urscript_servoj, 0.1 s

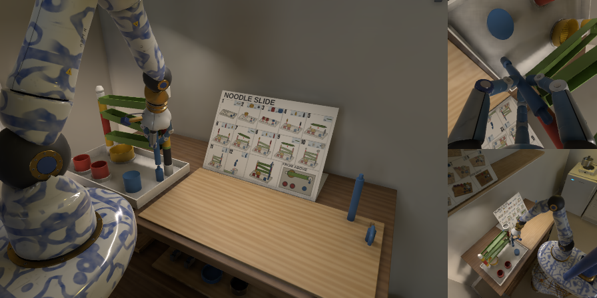R joints 8 22 17 125 36 22 -55, 481 135 157, 23 35 -91, 82 43 37, 15, tips 0 -15 145, 13 7 145, -15 8 146. Torso joints 572. Base. Camera -151 -484 554, 78 45 -44, 50 -87 0
servoj([0.1364, 0.3851, 0.2991, 2.1777, 0.6272, 0.3764, -0.9553])
rq_move(227)
set_thumb([0.000, -0.015, 0.145])
set_index([0.013, 0.007, 0.145])
set_middle([-0.015, 0.008, 0.146])
set_torso([0.572])
set_base([0.000, 0.000, 0.0000])

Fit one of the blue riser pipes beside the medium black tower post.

servoj([0.1427, 0.4012, 0.3083, 2.1780, 0.6359, 0.3608, -0.9674])
rq_move(254)
set_thumb([0.000, -0.002, 0.138])
set_index([-0.004, -0.002, 0.135])
set_middle([0.004, -0.002, 0.135])
set_base([0.000, 0.000, -0.0001])
